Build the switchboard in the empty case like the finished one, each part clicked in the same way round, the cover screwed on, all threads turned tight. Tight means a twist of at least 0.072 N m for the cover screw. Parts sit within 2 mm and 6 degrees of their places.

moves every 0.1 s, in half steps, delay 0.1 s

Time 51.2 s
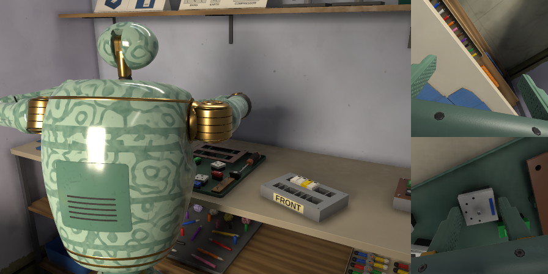C518 R473640603500600500564500576050e528573558 L373619592500600500402500480110e319572546

hold
R501498498500500500484
hold
hold
R500498500
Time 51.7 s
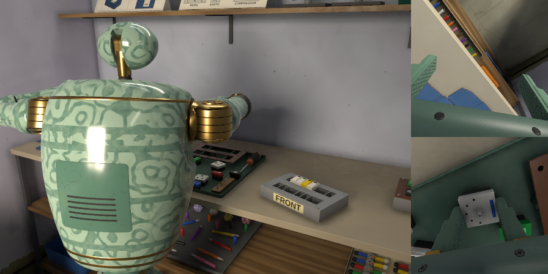C518 R473641603500600500564500576043e528573558 L373619592500600500402500480110e319572546

hold
hold
R501480498
R501462498
R504446497500504500500
R508442493500508500500
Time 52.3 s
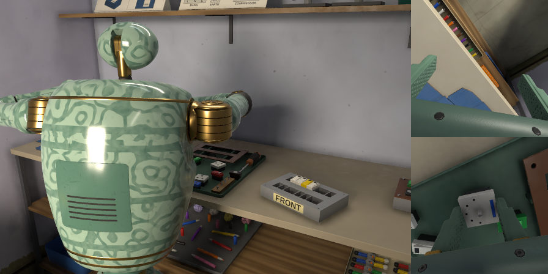C518 R473634603500600500565500576043e529569558 L373619592500600500402500480110e319572546

R525448484500518500500
R546458475500530500500
R569470463500544500500
R586480452499556502500e584462453
R604488441497568501500e594466438
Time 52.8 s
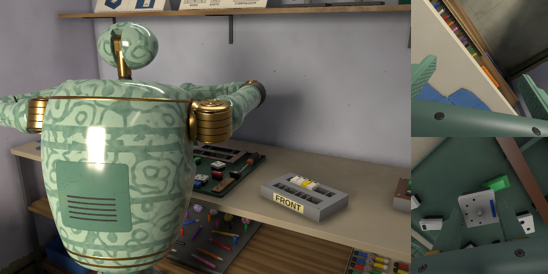C518 R488624596500600501586500550043e545559550 L373619592500600500402500480110e318572546

R613492433498580499500e598474424
R615496429498586499500e591478416
R615496429498590499500e585480405
R613498428498594499500e577488399
R613498428497596501500e567492393
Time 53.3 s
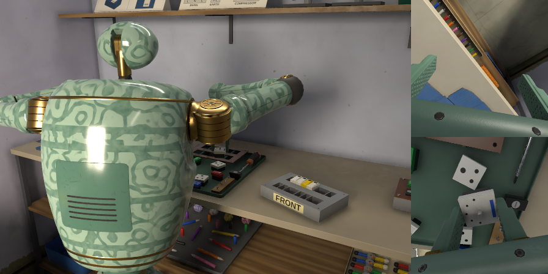C518 R519622577500600501596500472043e569553526 L373619592500600500402500480110e318572546

R613498426497598501500
R613496421498600499500
R610498422498598499500
R610498422498598499500
R609498419498596499500
